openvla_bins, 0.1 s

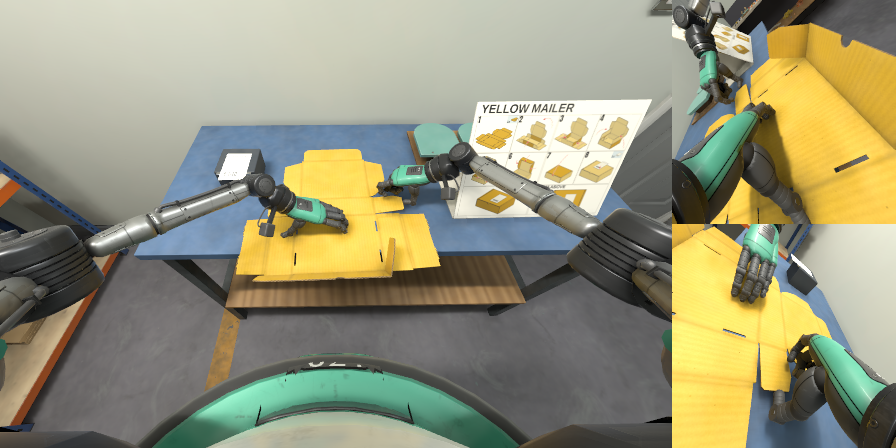R 174 -71 721, -12 53 84, -94 -34 8, 30, tips 16 16 108, 16 77 107, 6 43 75, -10 40 66, -21 39 60. L -58 30 673, 2 57 82, -99 9 -4, 96, tips 16 37 105, 22 -129 107, 4 -131 107, -13 -131 104, -30 -124 84. Base. Head -1 52. Camera 564, 0 -58 -82

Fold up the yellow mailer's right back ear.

126 125 124 128 128 128 72 128 128 128 128 128 128 128 128 128 128 128 128 128 128 128 128 128 128 128 128 128 255 128 128 128 128 128 128 128 128 128 128 128 128 128 128 128 128 128 128 128 128
